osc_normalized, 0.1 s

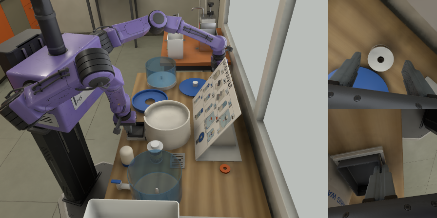R 240 72 34, -6 25 -97, -97 -25 0, 2. L 587 580 72, 11 11 -99, 70 -72 0, 78. Base. Camera 694 -674 850, -27 73 -63, 95 31 -5

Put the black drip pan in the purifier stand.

[0.000, 0.000, 0.000, 0.000, 0.000, 0.000, 0.41, 0.000, 0.000, 0.000, 0.000, 0.000, 0.000, -0.66, 0.000, 0.000, 0.000]
